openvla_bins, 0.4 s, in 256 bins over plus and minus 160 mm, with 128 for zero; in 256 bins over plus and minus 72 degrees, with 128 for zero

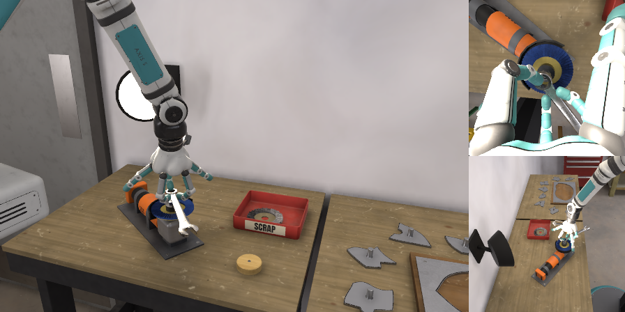R -164 102 1002, -6 85 52, 32 51 -80, 31, tips 0 -23 133, 111 -36 131, 15 19 133, -15 19 133, -112 -37 129. Base. Camera 1480, 0 -93 -37

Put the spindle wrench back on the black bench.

129 125 127 128 128 128 27 128 127 128 128 128 128 127 128 128 130 128 128 128 128 128 128 128 128
